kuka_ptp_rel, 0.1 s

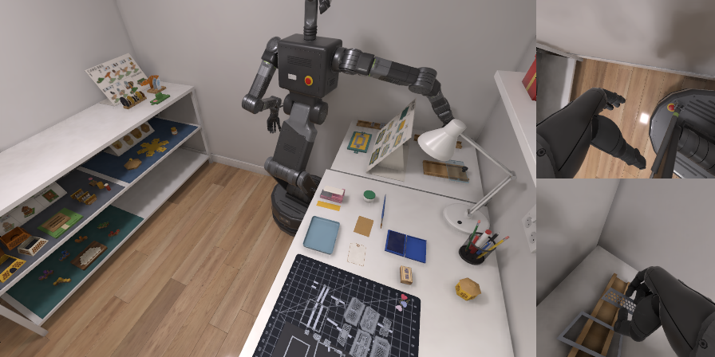R joints 61 69 -105 57 53 -34 101, 402 -707 819, 12 3 -99, 26 -97 0, 12, tips 18 27 106, 18 64 108, 6 44 69, -10 41 62, -21 40 56. L joints -43 6 12 113 7 -72 56, 69 298 689, -29 -45 -85, -34 -78 53, 96, tips 15 12 123, 21 -106 124, 4 -106 125, -13 -107 122, -28 -104 102. Torso joints 393. Base. Camera -1214 -748 1710, 55 50 -67, 63 -77 -6

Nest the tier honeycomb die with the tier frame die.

R: PTP_REL {A1 -0.61, A2 4.82, A3 0.65, A4 4.71, A5 -2.80, A6 3.33, A7 2.06}
R: GRIP(10.3)
